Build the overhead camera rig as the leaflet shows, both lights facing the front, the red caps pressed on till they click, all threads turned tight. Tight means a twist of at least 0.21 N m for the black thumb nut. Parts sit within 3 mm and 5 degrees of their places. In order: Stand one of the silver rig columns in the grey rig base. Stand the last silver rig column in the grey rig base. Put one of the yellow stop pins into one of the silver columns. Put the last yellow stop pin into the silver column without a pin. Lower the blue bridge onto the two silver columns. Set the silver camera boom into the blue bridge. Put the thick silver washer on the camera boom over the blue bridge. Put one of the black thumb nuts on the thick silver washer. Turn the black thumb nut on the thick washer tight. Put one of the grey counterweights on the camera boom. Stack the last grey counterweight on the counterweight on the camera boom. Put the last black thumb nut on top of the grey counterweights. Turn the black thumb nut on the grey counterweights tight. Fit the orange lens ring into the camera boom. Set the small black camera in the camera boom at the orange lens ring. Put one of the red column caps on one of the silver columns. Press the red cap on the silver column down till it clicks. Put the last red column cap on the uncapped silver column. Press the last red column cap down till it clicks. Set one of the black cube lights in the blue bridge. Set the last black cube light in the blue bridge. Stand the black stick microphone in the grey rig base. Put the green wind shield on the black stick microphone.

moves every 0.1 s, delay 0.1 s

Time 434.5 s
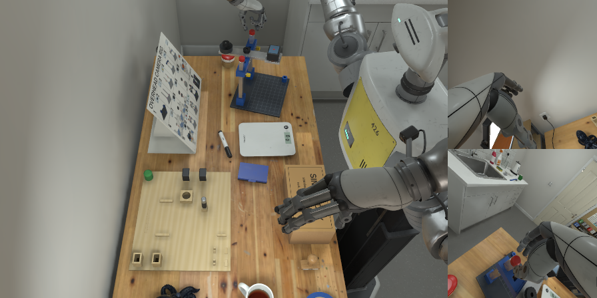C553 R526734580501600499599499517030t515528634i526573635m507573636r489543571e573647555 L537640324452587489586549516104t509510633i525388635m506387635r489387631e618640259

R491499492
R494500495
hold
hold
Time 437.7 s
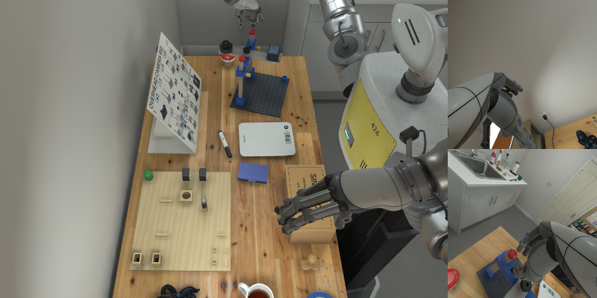C553 R522731577502600500599498517030t515528634i526573636m507573636r489543571e571647555 L537640324452587489586549516104t509510633i525388635m506387635r489387631e618640259

R495494484500491500500t499495500i500505500m500505500
R491492475500486501500t499492500i500509500m500509500
R489492469499483501500t498490500i500510500m500510500
R488492466499481501500t499492500i500508500m500508500
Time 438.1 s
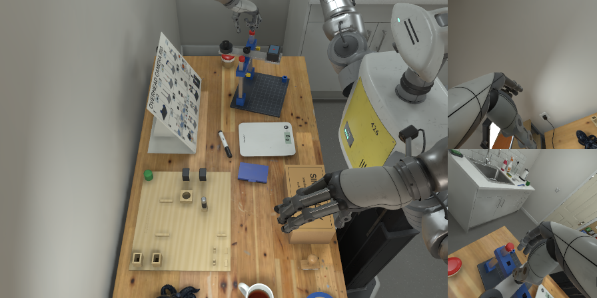C553 R519729570501600500595499532042t514522634i526580636m507580636r489543571e571646555 L537640324452587488586549516104t509510633i525388635m506387635r489387631e618640259

R487494466500481501500
R486496467500481501500
R487498467499482500500
R487500466499482500500
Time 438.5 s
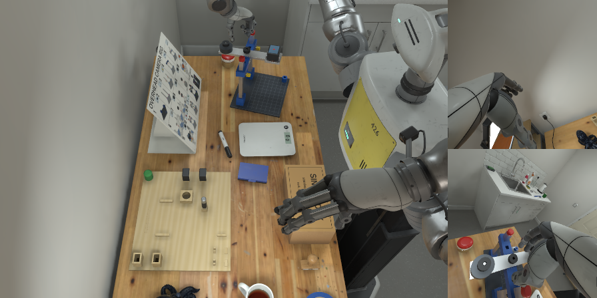C553 R513727556500600499582500557054t513516634i526586636m507586636r489543571e570646555 L537640324452587489586549516104t509510633i525388635m506387635r489387631e618639259

R487501466499481501500
R487502467499481501500
R487503467499481500500
R488504467499482500500
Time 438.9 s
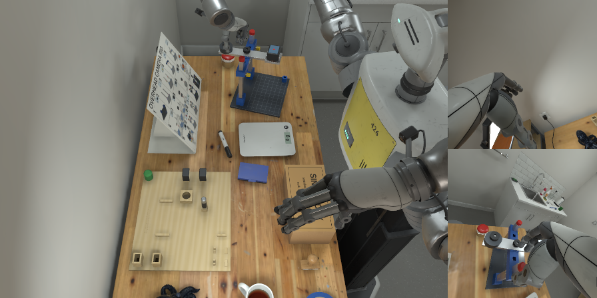C553 R507728542500600498563501578054t513516634i526586636m507586636r489543571e564648554 L537640324452587488586549516104t509510633i525388635m506387635r489387631e618639259

R487505467499481501500
R487506467499481501500
R488507468499481501500e478506493
R488508468499482501500e478505493
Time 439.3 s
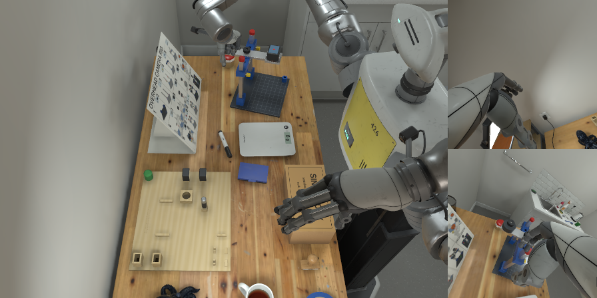C553 R501731528500600497538502592054t513516634i526586636m507586636r489543571e556651553 L537640324452587489586549516104t509510633i525388635m506387635r489387631e618639259

R488509468499482500500
R488510469499481500500
R487511469499481501500
R487511469499481501500
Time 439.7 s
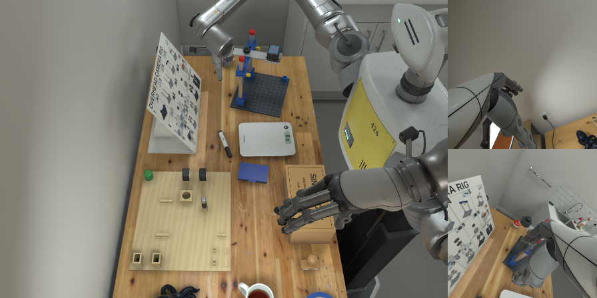C553 R495735514501600497512503599054t513516634i526586636m507586636r489543571e547654549 L537640324452587489586549516104t509510633i525388635m506387635r489387631e618640259

R488512469499481500500
R488512470499481500500
R488513470499481501500
R488513470499481501500
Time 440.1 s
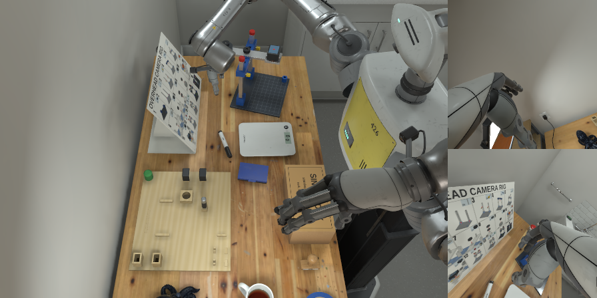C553 R489741501502600496483505598054t513516634i526586636m507586636r489543571e538658545 L537640324452587489586549516104t509510633i525388635m506387635r489387631e618640259

R489514470499482500500
R489515470498482500500
R489516471498481500500e482508487
R488516472499481500500
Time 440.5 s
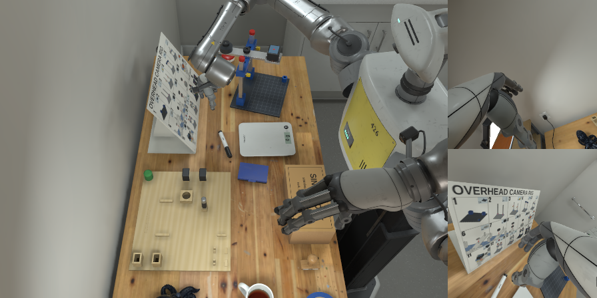C553 R484748488504600495457506590054t513516634i526586636m507586636r489543571e529663540 L537640323452587489586549516104t509510633i525388635m506387635r489387631e618640259

R488515472499481500500
R489516472499481500500
R489517472499481500500
R489518472499482500500
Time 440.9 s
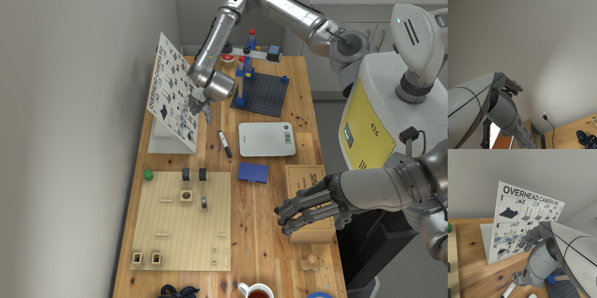C553 R478755476506600496433507574054t513516634i526586636m507586636r489543571e522667534 L537640323452587489586549516104t509510633i525388635m506387635r489387631e618640259

R489518473499482500500
R489518473498481501500
R489519473498481500500
R489519474499481500500
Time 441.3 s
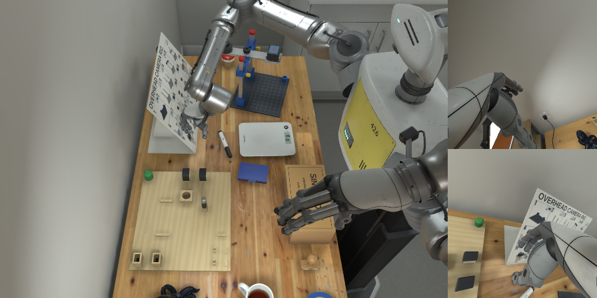C553 R473763464508600496415509553054t513516634i526586636m507586636r489543571e516673528 L537640323452587489586549516104t509510633i525388635m506387635r489387631e618640259

R489519474499481500500
R489519474499482500500
R490520474499482500500
R490521475499481500500
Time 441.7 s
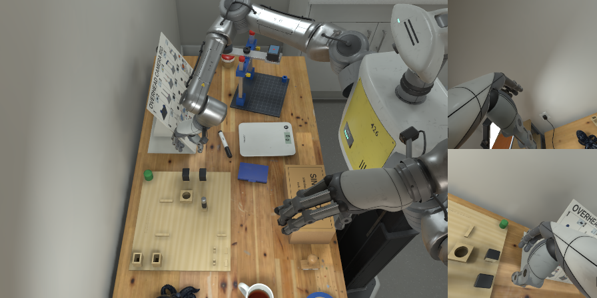C553 R468771452510599498404510527054t513516634i526586636m507586636r489543571e511678522 L537640323452587489586549516104t509510633i525388635m506387635r489387631e618640259

R490520476499482500500
R491517480499485500500
R494512486499489500500
R498506493
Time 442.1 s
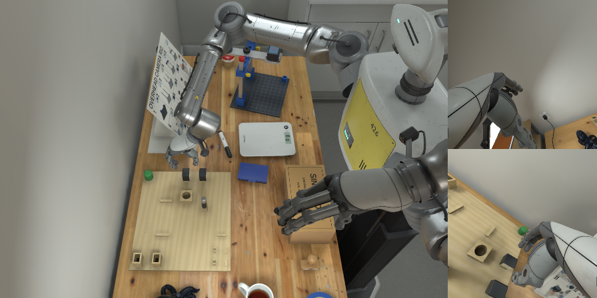C553 R464780442511599501401511503054t513516634i526586636m507586636r489543571e507684515 L537640323452587489586549516104t509510633i525388635m506387635r489387631e618640259

R500501499
R501499501499500501500
hold
hold
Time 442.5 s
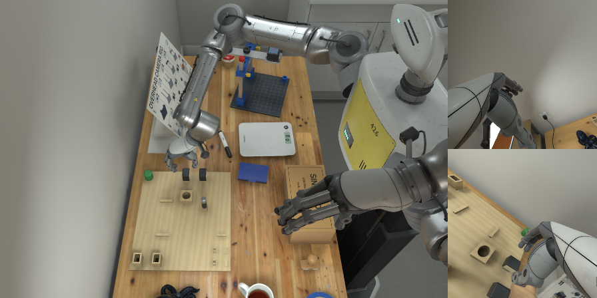C553 R463781441510599500401510500054t513516634i526586636m507586636r489543571e506685514 L537640323452587489586549516104t509510633i525388635m506387635r489387631e618640259

R501499501500500500500
hold
R501503501t501505500i500496500m500496500
R501510501t501506500i499495500m500494500
R501515501t501506500i500495500
R501516502t501504500i500494500m500494500
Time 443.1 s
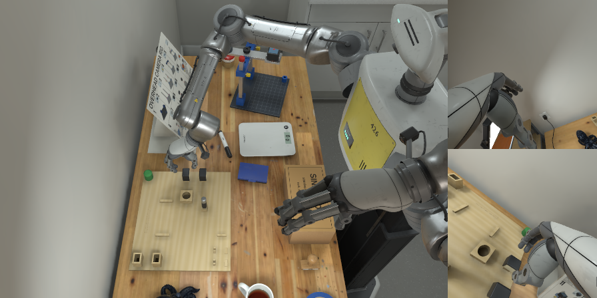C553 R463782441511599500401511500048t513519634i526583636m507583636r489543571e506686514 L537640323452587489586549516104t509510633i525388635m506387635r489387631e618640259

R501515502t501504500i500494500m500494500
R501513501i500494500m500494500
R501510500t501504500i500494500m500494500
R501508501t501504500i500494500m500494500
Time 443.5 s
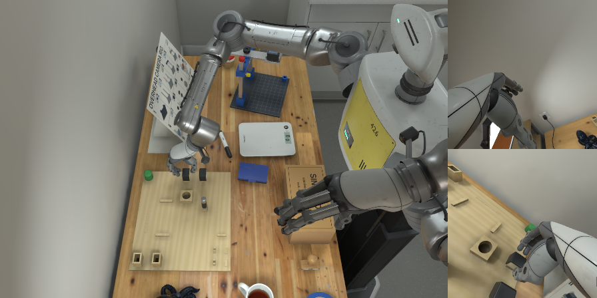C553 R463789441511599500401511500036t514524634i526576636m507575636r489543571e506690513 L537640323452587489586549516104t509510633i525388635m506387635r489387631e618640259

R501505501t501504500i500494500m500494500
Rt501504500i500494500m500494500
Rt501504500i500494500m500494500
Rt500499500m500499500
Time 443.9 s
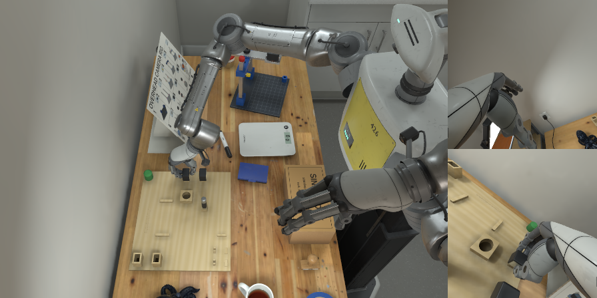C553 R463792441511599500401511500025t515528634i526569636m507569636r489543571e506692512 L537640323452587489586549516104t509510633i525388635m506387635r489387631e618640259

Rt501512497i499494498m499494497r500500499
Rt502524493i498490496m499490495r500500497
Rt504533488i497486494m499485493
Rt503531489r500500497
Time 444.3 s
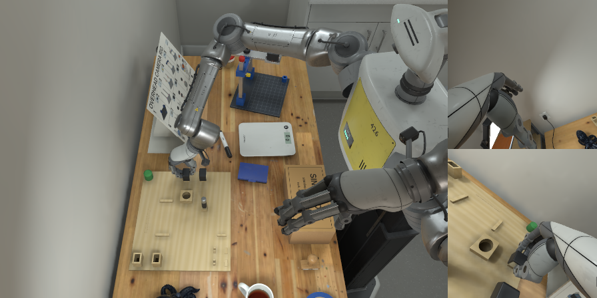C553 R463792441511599500401511500022t515529634i526567636m507567635r489543570e506692512 L537640323452587489586549516104t509510633i525388635m506387635r489387631e618640259

Rt503531489i497484494m499484493r500500497
Rt503530489r500500497
Rt503530489r500500497
Rt503531489r500501497
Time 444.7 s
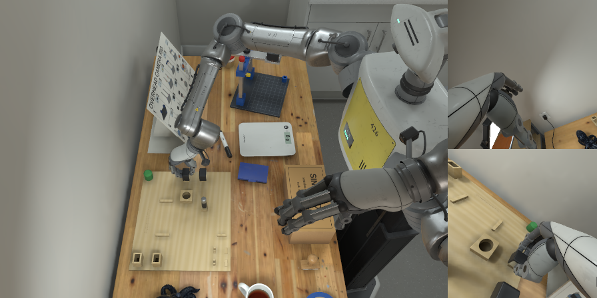C553 R463792441510599500401510500021t515530634i525567635m506567635r489544566e506692512 L537640323452587489586549516104t509510633i525388635m506387635r489387631e618640259

Rt503530489r500501497
R502499502t503531489r500501497
Rt502531489r500501497
Rt502531489
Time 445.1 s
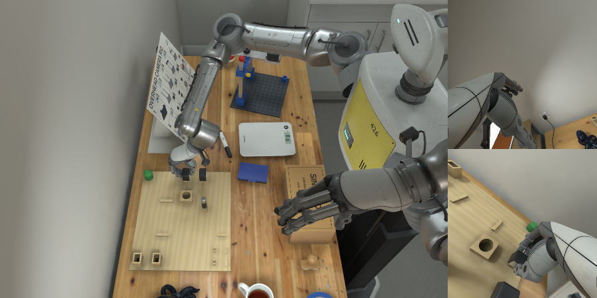C553 R463792442510599500401510500021t515530634i525567635m506567636r489545563e506692512 L537640323452587489586549516104t509510633i525388635m506387635r489387631e618640259

Rt502530489r500501499
Rt502530489r500501499
R501498501t502530489
R501488501t502530489
R502477503t502530489
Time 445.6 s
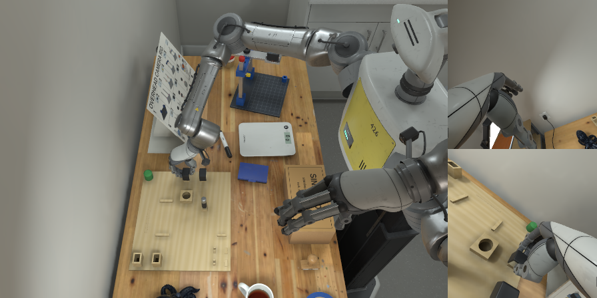C553 R463791442510599500401510500021t515530634i525567635m506567636r489546560e506692512 L537640323452587489586549516104t509510633i525388635m506387635r489387631e618640259

R507468512500501500500t501530489
R513464523500502499500t501530489e510470522
R516462531500502499500t501530489
R519463536500503499500t501530489
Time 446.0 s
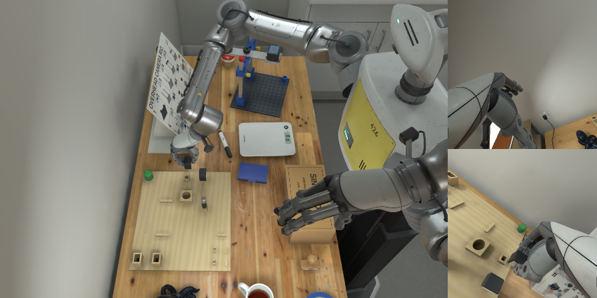C553 R467778448510599500401510502020t515530634i525567635m506566636r489546560e509683519 L537640323452587489586549516104t509510633i525388635m506387635r489387631e617640259

R520465539500503499500t501530489
R520465539500502499500t501530489
R520465539500502499500t501530489
R520466539500503499500t501530489
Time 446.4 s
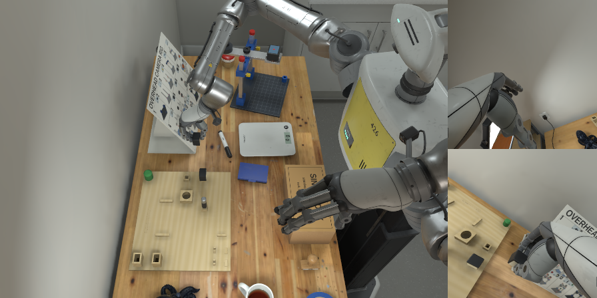C553 R474763464511599499401511506020t515530634i525567635m506566636r489546560e521669533 L537640324452587489586549516104t509510633i525388635m506387635r489387631e618640259

R520467540500503499500t500530489
R521467540500502499500t500530489
R521467540500502499500t500530489
R521468541500503499500t500530489
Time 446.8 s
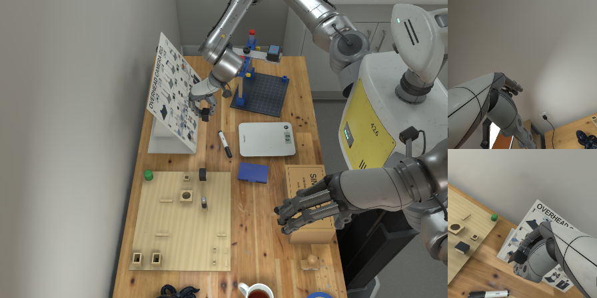C553 R483749481511599499401511509020t515530634i525567635m506566636r489546560e539657546 L537640324452587489586549516104t509510633i525388635m506387635r489387631e617640259

R521470542500503499500t500530489
R522470542500502499500t500530489
R522471542500502499500t500530489
R522472542500503499500t500530489
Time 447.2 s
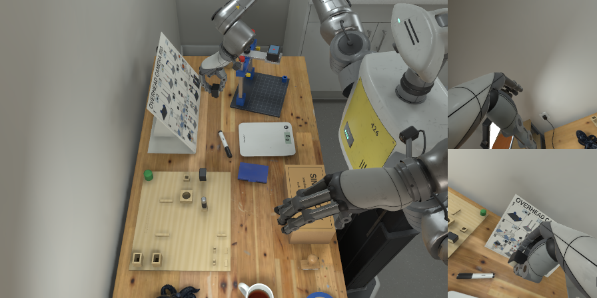C553 R492736499512599499402512513020t515530634i525567635m506566636r489546560e562647553 L537640324452587489586549516104t509510633i525388635m506387635r489387631e617640259

R522474543500503499500t499530489
R523475544500502499500t499530489e556488500
R523477545500502499500t499530489i499484495
R524480546500503500500t499530489
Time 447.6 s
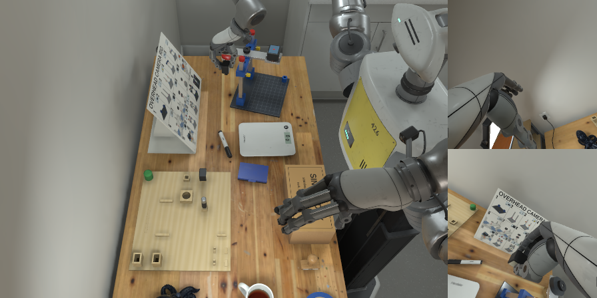C553 R501726517512599498402513516020t515530634i525567635m506566636r489546560e587641555 L537640324452587489586549516104t509510633i525388635m506387635r489387631e617640259

R525485547500503500500t499530489
R525491547500503499500t499530489e539497492
R524503546500503499500t499530489
R522516542t499530489
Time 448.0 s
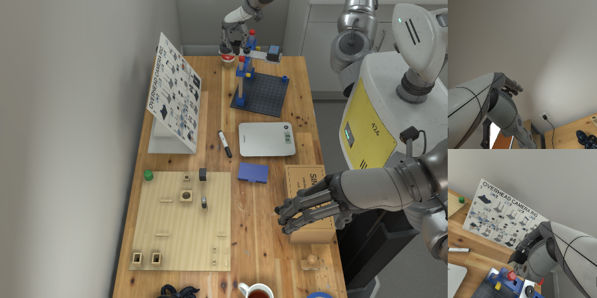C553 R511721537513599498403513521020t515530634i527566636m507567636r489546560e606638552 L537640324452587489586549516104t509510633i525388635m506387635r489387631e617640259

R518531532500502500500t499530489
R512541521500503500500t499530489
R507537510t499530489
R504527503501501500500t499530489e489504504
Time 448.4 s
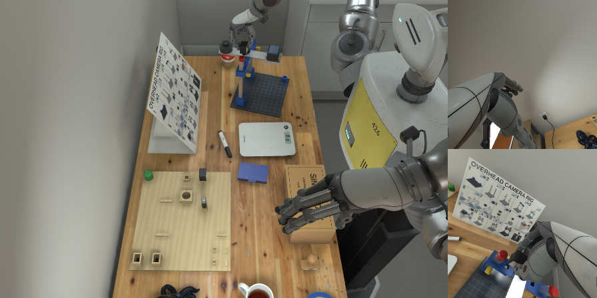C553 R517735550513599496404514524020t515530634i527566636m507567636r489546560e610638551 L537640324452587489586549516104t509510633i525388635m506387635r489387631e617640259

R503513500t499530489
R502503498t499530489
Rt499530489
Rt498530489
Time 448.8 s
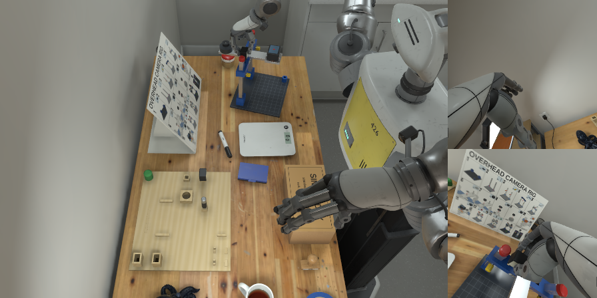C553 R517740550513599497404514524020t515530634i527566636m507567636r489546560e607639552 L537640324452587489586549516104t509510633i525388635m506387635r489387631e618639260

Rt498530489
Rt498530489
Rt498530489
R501499499t498530489
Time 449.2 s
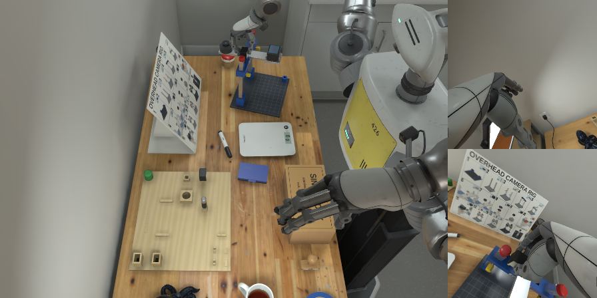C553 R517740550513599497404514524020t515530634i527566636m507567636r489546560e607639552 L537640324452587489586549516104t509510633i525388635m506387635r489387631e618639260

R501499499t498530489
Rt498530489
Rt498530489i497484494
Rt498530489
R501500499t498530489
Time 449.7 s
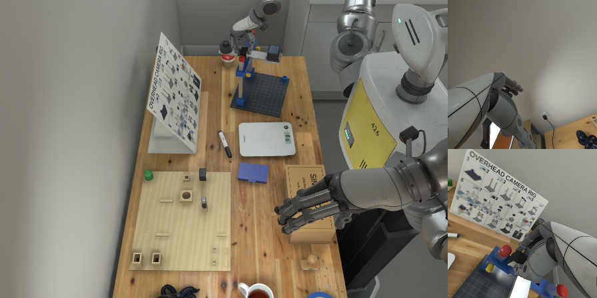C553 R517740550513599497404514524020t515530634i527566636m507567636r489546560e607639552 L537640324452587489586549516104t509510633i525388635m506387635r489387631e618639260

R501502499t498530489
R501504498t498530489
R500505499t498530489
R501504499t498530489
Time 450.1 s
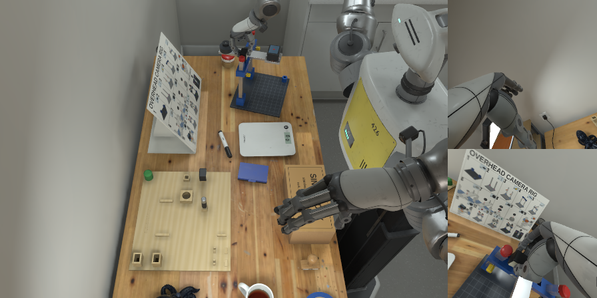C553 R517742549513599497404514524020t515530634i527566636m507567636r489546560e606639552 L537640324452587489586549516104t509510633i525388635m506387635r489387631e618639260

R501504499t498530489
R502505499t498530489
R502505499t498530489
R501504499t498530489
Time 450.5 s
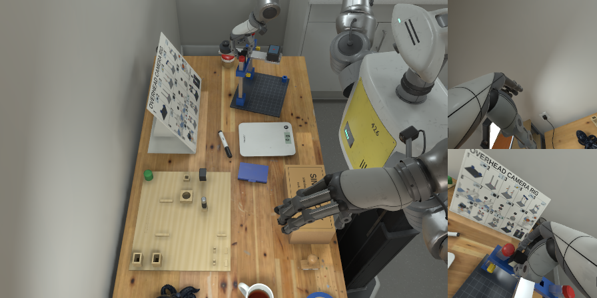C553 R517744549513599497404514524020t515530634i527566636m507567636r489546560e604640553 L537640324452587489586549516104t509510633i525388635m506387635r489387631e618639260

R501504500t498530489
R501505500t498530489
R502505499t498530489
R501503499t498530489
